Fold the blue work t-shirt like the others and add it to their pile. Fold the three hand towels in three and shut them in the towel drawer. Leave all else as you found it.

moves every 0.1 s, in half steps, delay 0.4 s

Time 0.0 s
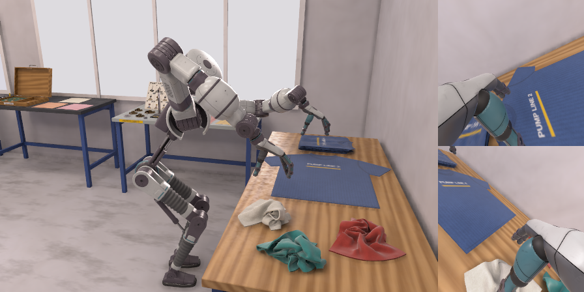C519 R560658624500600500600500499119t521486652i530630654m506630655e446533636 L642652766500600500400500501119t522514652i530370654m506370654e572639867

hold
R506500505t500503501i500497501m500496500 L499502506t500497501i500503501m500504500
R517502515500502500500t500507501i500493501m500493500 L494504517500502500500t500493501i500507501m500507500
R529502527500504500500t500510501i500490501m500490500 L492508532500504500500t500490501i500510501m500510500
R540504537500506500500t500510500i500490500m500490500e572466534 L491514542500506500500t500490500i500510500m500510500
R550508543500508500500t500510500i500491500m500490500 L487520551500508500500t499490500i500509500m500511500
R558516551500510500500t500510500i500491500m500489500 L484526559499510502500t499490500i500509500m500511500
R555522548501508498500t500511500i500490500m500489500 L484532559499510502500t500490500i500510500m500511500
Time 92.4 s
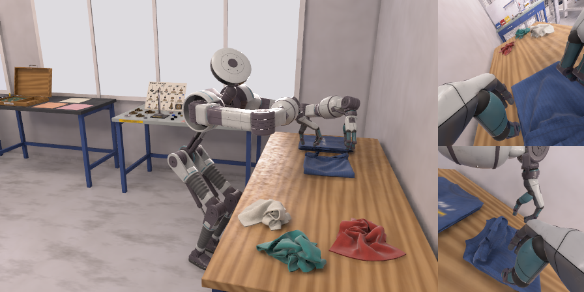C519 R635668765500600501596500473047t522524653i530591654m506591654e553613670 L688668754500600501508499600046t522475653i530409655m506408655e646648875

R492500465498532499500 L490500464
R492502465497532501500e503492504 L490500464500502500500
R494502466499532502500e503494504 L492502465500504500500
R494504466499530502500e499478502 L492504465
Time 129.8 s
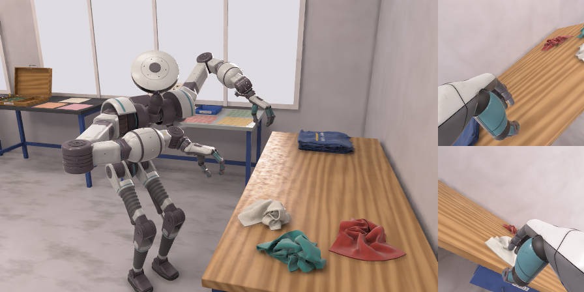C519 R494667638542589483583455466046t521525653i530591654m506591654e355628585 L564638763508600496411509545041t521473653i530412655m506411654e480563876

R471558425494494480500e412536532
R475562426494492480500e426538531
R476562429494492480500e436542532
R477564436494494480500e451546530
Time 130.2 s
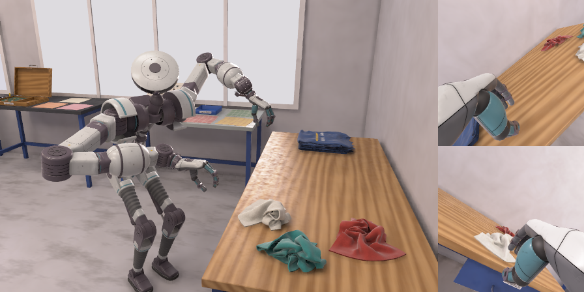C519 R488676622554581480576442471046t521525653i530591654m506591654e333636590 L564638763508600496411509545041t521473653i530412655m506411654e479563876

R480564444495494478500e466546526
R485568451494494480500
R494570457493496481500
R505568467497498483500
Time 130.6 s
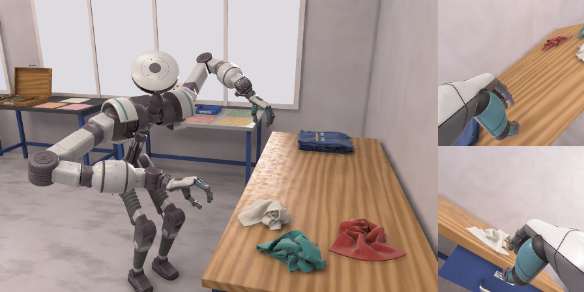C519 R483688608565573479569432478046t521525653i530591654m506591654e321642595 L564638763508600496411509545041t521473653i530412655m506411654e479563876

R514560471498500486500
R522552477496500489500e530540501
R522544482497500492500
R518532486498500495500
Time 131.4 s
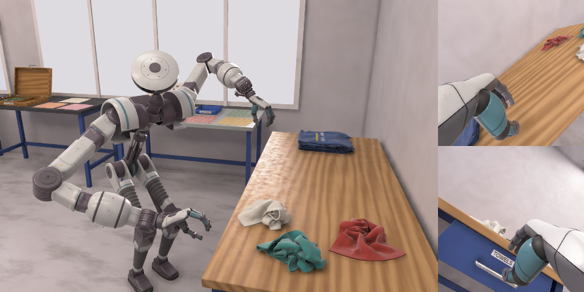C519 R484714591581554479553416486046t521525653i530591654m506591654e323664601 L564638763508600496411509545041t521473653i530412655m506411654e480563876

hold
R501500498t501502500m500499500
R504502497t501503500i500496500m500496500
R506506496
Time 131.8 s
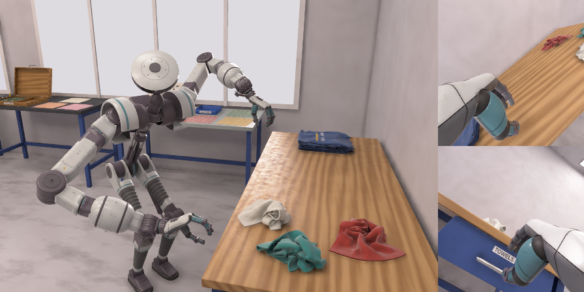C519 R486716590582553478551415486046t521525653i530591654m506591654e324665602 L564638763508600496411509545041t521473653i530412655m506411654e480563876

R508508497498500499500t500502500i500501500m499500500
R508508497t500501500i500501500m500499500
R508508497
R508506497501500498500t500506499i500495500m500497500
R508506497t501512498i500492499m500496499
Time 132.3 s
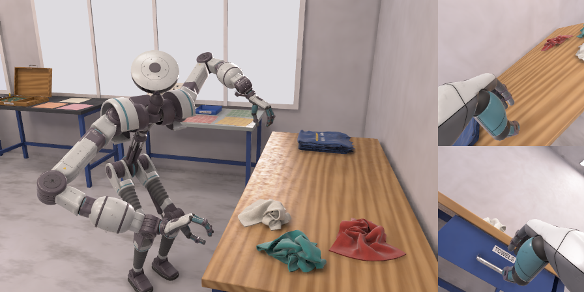C519 R486717590582553478551415486040t521528653i529588654m506588654e325666601 L564638763508600496411509545041t521473653i530412655m506411654e480563876

R508508497t500499500i500500501m500501500
R508508497498500499500i500502501m500501501
R508508497m500502501
R508508497
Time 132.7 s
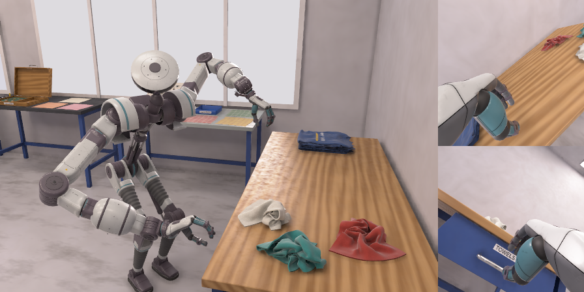C519 R488719589582552478551415486037t522530653i529588654m506587654e327668601 L564638763508600496411509545041t521473653i530412655m506411654e480563876

R508508497
R508506497501500498500
R508506497
R508508497
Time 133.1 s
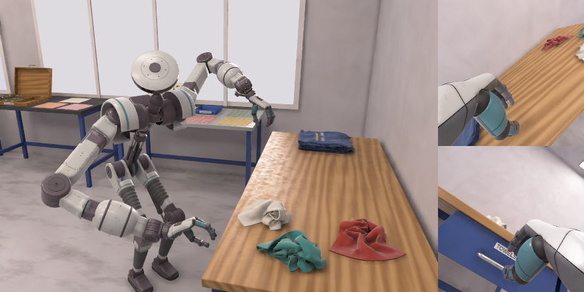C519 R490721588583552478550414487037t521530653i529587655m506587655e329670601 L564638763508600496411509545041t521473653i530412655m506411654e480563876

R508508497498500499500
R508508497
R508508497
R508506497
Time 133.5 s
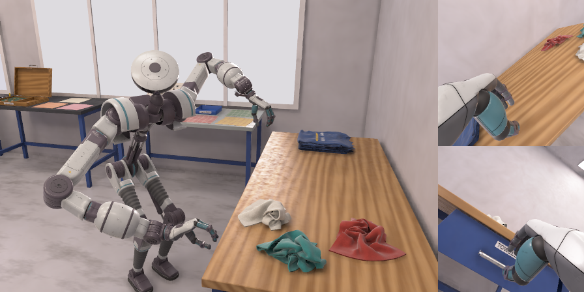C519 R492722588583551478549414487038t521529653i529587655m506587655e331671601 L564638763508600496411509545041t521473653i530412655m506411654e480563876

R510506498
R510506498501500498500
R508506497
R508508497
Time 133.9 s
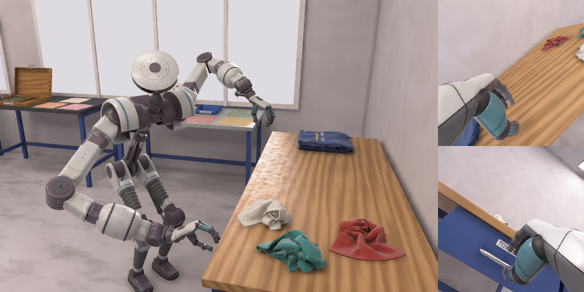C519 R493724587583551478549414487038t521529653i529587655m506587655e333672602 L564638763508600496411509545041t521473653i530412655m506411654e480563876

R510506498
R510506498
R508506497
R508506497e513500495
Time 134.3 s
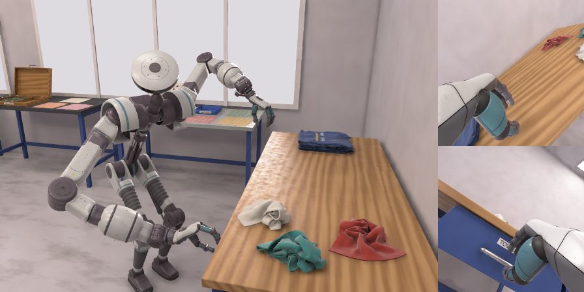C519 R496725587584550478548413487038t521529653i529587655m506587655e335674602 L564638763508600496411509545041t521473653i530412655m506411654e480563876

R508506497
R510506498
R509508500
R509506500
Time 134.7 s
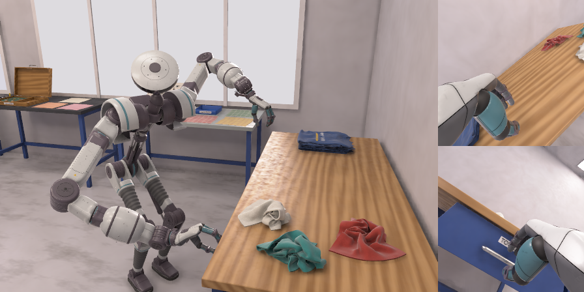C519 R498727586584550478548413487038t521529653i529587655m506587655e338675601 L564638763508600496411509545041t521473653i530412655m506411654e480563876

R508506497
R509506495
R508508497
R510506498
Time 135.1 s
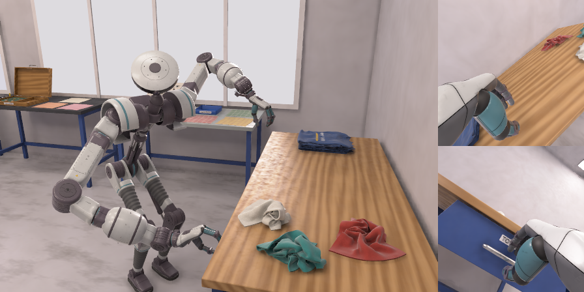C519 R500728586584550478548413487038t521529653i529587655m506587655e340676601 L564638763508600496411509545041t521473653i530412655m506411654e480563876

R509504500
R507502499
hold
R503500499
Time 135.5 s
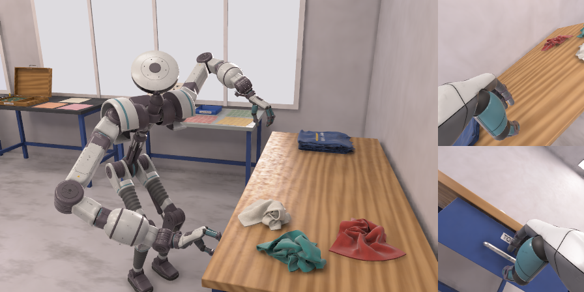C519 R501729585584550478548413487038t521529653i529587655m506587655e341677601 L564638763508600496411509545041t521473653i530412655m506411654e480563876

hold
hold
hold
Rt500504500i500495500m500496500
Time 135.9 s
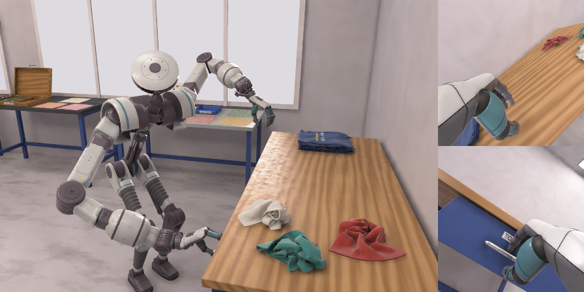C519 R503730585584550478548413487038t521529653i529587655m506587655e343678601 L564638763508600496411509545041t521473653i530412655m506411654e480563876

Rt500506500i500494500m500494500
Ri500494500m500494500
Rt500504500i500494500m500494500
Rt500503500i500494500m500494500
Rt500503500i500494499m500494499
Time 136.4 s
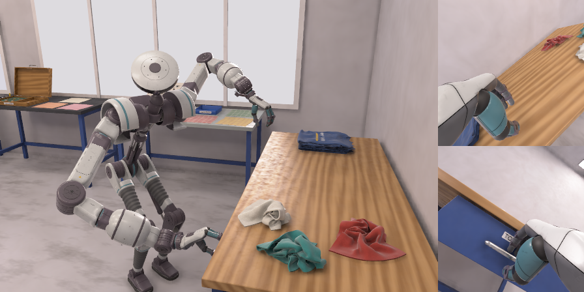C519 R503730585584550478548413487033t521531653i529584655m506585655e343678601 L564638763508600496411509545041t521473653i530412655m506411654e480563876

Rt500504500i500493499m500494499
Rt500504500m500495500
Rt500504500i500496500m500496500
Rt500504500i500496500m500495500
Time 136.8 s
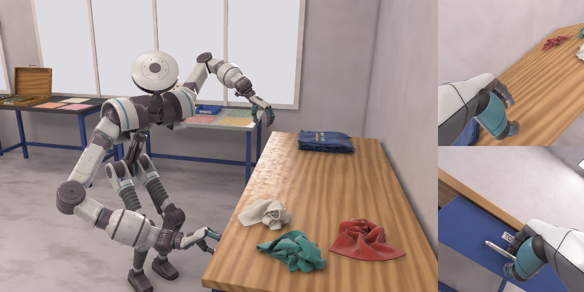C519 R503730585584550478548413487020t522536653i529576655m506577655e343678601 L564638763508600496411509545041t521473653i530412655m506411654e480563876

Rt500505500m500495500
Rt499505500i500501500m500495500
Rt499505500m500501500
Rt500501500i500499500m500499499
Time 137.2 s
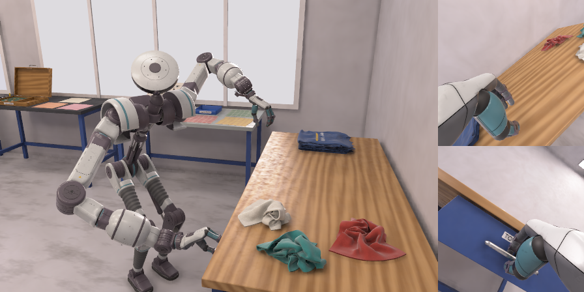C519 R503730585584550478548413487009t522541653i529570654m506571654e343678601 L564638763508600496411509545041t521473653i530412655m506411654e480563876

Rt502512496i500490497m501494497
Rt503524490i500482493m501489495
Rt504532485i499478490m501487493
Rt504530486
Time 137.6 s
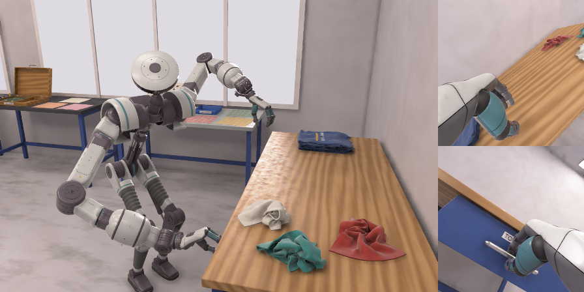C519 R503730585584550478548413487004t521546654i529570654m506569655e343678601 L564638763508600496411509545041t521473653i530412655m506411654e480563876

R498496499498500499500m500489495
R496492498m500493498
Ri504481492
hold
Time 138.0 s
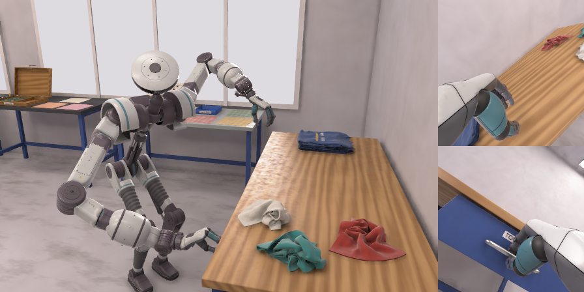C519 R503731585584550478549414487000t521551651i525565653m506562652e344678601 L564638763508600496411509545041t521473653i530412655m506411654e480563876

hold
R496492500t504529487m501493496
R491492500
R487492500
R483492503
R479492503
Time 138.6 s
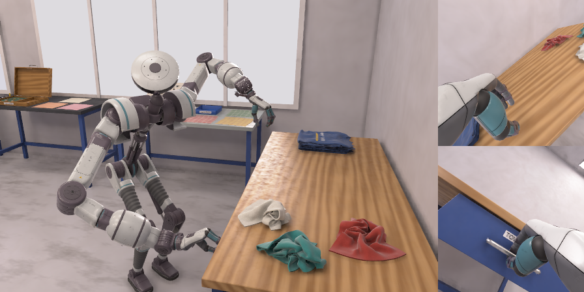C519 R503731585584550478548413488000t521551651i525565653m506561653e343678601 L564638763508600496411509545041t521473653i530412655m506411654e480563876

R473492505
R468492507
R464492507
R462492506
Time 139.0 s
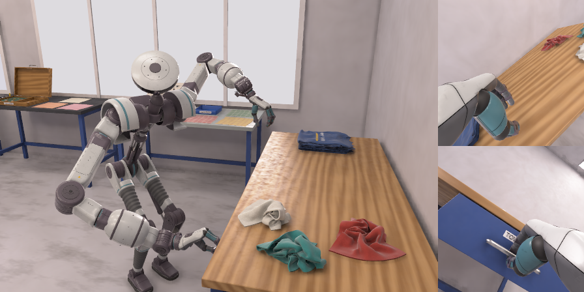C519 R500731586584550478548413488000t521551651i525565653m506561653e341677602 L564638763508600496411509545041t521473653i530412655m506411654e480563876

R461492508
R461492508
R461492508
R462492506
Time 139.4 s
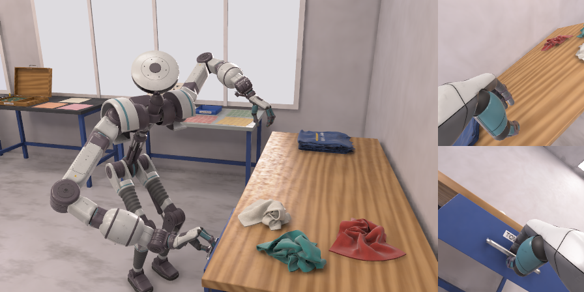C519 R493731588584550478548413488000t521551651i525565653m506561653e335675602 L564638763508600496411509545041t521473653i530412655m506411654e480563876

R462492506
R462494506
R461494508
R461492508
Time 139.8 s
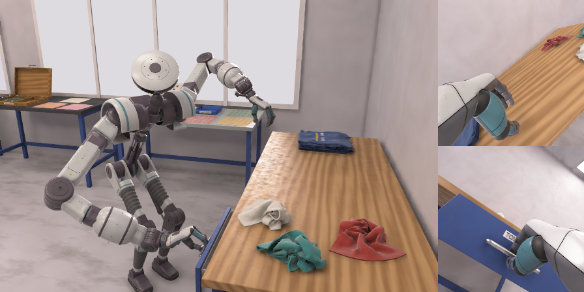C519 R486731590584550478548413488000t521551651i525565653m506561653e328673603 L564638763508600496411509545041t521473653i530412655m506411654e480563876

R462492506
R462494506
R462494506
R461494508
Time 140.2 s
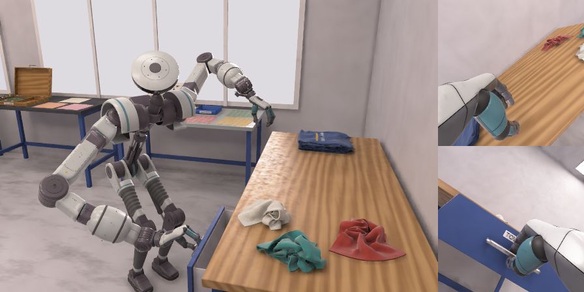C519 R478731592584550478548413488000t521551651i525565653m506561653e322670604 L564638763508600496411509545041t521473653i530412655m506411654e480563876

R462494506
R462494506
R462494506
R459494507
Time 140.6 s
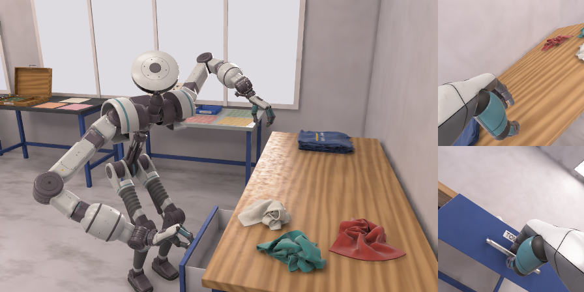C519 R470731594584550478548413488000t521551651i525565653m506561653e317667606 L564638763508600496411509545041t521473653i530412655m506411654e480563876

R462494506
R464494505
R469494505
R474494503
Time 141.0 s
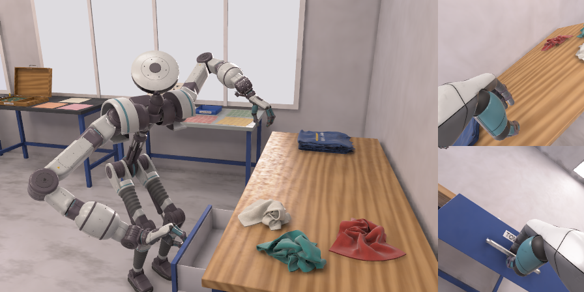C519 R463731596584550478548413488000t521551651i525565653m506561653e311664607 L564638763508600496411509545041t521473653i530412655m506411654e480563876

R479494501
R487494500
hold
hold
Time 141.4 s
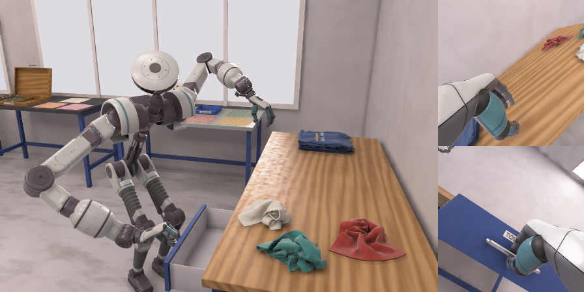C519 R457731597584550478548413488000t521551651i525565653m506561653e307661608 L564638763508600496411509545041t521473653i530412655m506411654e480563876

hold
R495494497
R489494499
R487494500
R485494499
R485494499
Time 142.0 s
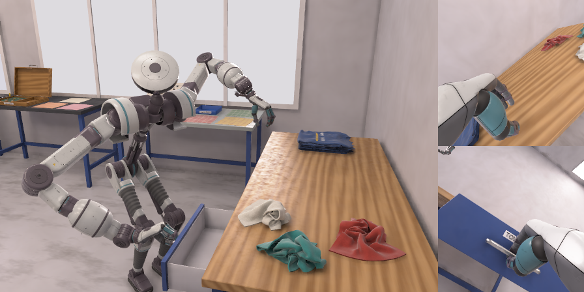C519 R455731598584550478548413488000t521551651i526565653m506561653e306660608 L564638763508600496411509545041t521473653i530412655m506411654e480563876

R487494500
R487494500
R485494499
R484494501
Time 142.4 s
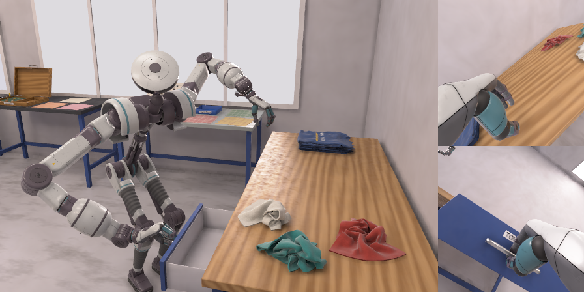C519 R453731598584550478548413488000t521551651i526565653m506561653e305659609 L564638763508600496411509545041t521473653i530412655m506411654e480563876

R487494500
R487494500
R487494500
R487494500
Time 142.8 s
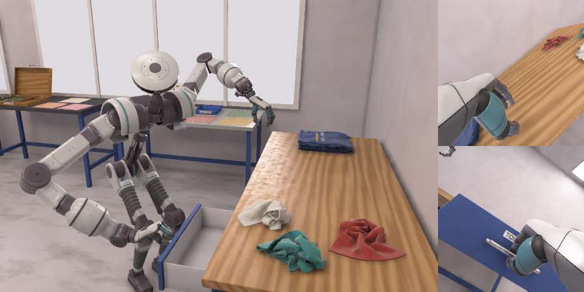C519 R451731599584550478548413488000t521551651i526565653m506561653e304658609 L564638763508600496411509545041t521473653i530412655m506411654e480563876

R485494499
R485494499
R487494500500502500500
R487494500
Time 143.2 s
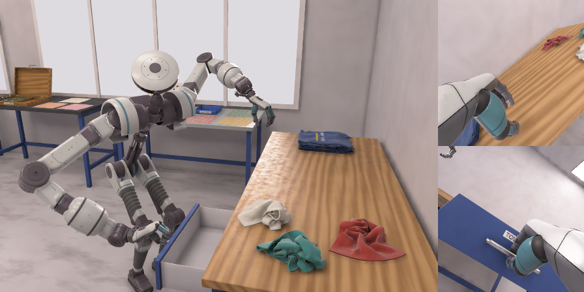C519 R449731600584550478548413488000t521551651i526565653m506561653e302657610 L564638763508600496411509545041t521473653i530412655m506411654e480563876

R487494500
R485494499
R485494499
R487494500
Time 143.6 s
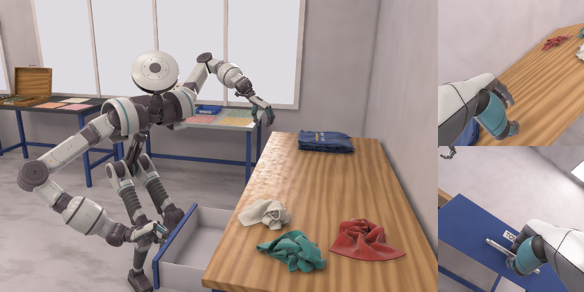C519 R446731600584550477548413487000t521551651i526565653m506561653e301656610 L564638763508600496411509545041t521473653i530412655m506411654e480563876

R487494500
R487494500
R485494499
R485494499
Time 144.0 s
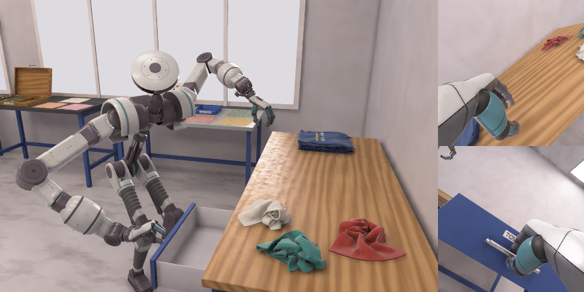C519 R444731601584550477548413487000t521551651i526565653m506561653e300655611 L564638763508600496411509545041t521473653i530412655m506411654e480563876

R487494500
R487494500
R487494500
R487494500
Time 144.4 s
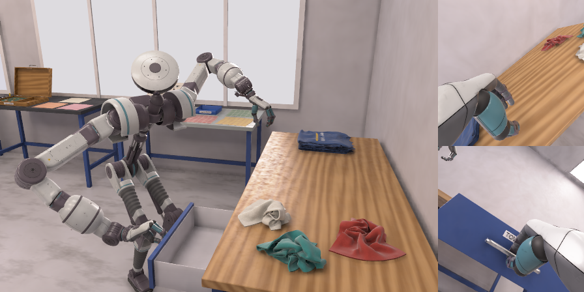C519 R442731602584550477548413487000t521551651i526565653m506561653e299654611 L564638763508600496411509545041t521473653i530412655m506411654e480563876

R485494499
R484494501
R487494500
R487494500
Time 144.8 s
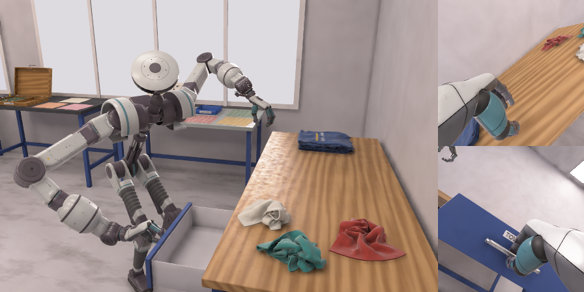C519 R439731602584550477548413487000t521551651i526565653m506561653e297652612 L564638763508600496411509545041t521473653i530412655m506411654e480563876

R487494500
R487494500
R487494500
R486494502
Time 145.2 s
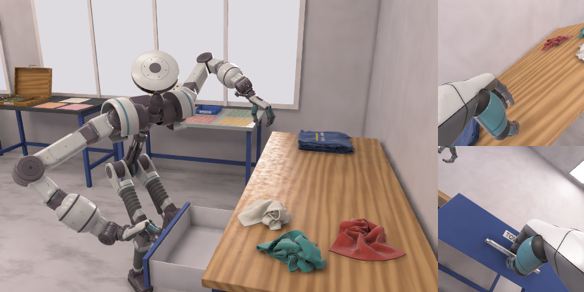C519 R437731603583550477548413487000t521551651i526565653m506561653e296651612 L564638763508600496411509545041t521473653i530412655m506411654e480563876

R484494501
R485494499
R487494500
R487494500
